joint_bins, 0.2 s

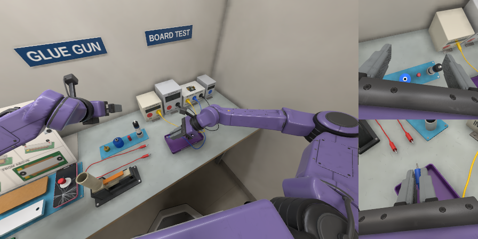R joints 102 62 70 123 106 38 -45, 453 -64 854, 16 75 -64, 98 -20 0, 12. L joints 115 64 85 128 44 84 37, 533 187 1007, 74 -11 -67, -14 -99 0, 94. Torso joints 619. Base. Head -13 48. Camera 127 -18 1333, 65 -15 -74, -23 -97 0

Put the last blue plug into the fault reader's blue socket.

129 142 127 117 129 131 126 0 128 128 128 128 128 128 128 255 128 128 128 128 128 128
